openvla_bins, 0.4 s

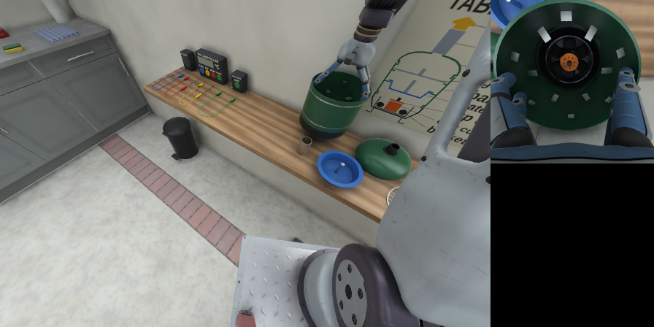R 326 -265 592, -3 56 83, -80 -50 31, 126, tips 19 -89 136, 18 79 146, -18 79 146, -18 -86 140. Camera 559, 0 -57 -82

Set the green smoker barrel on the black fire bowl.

128 129 128 128 128 128 255 128 142 137 128 124 129 128 125 129 128 130 129
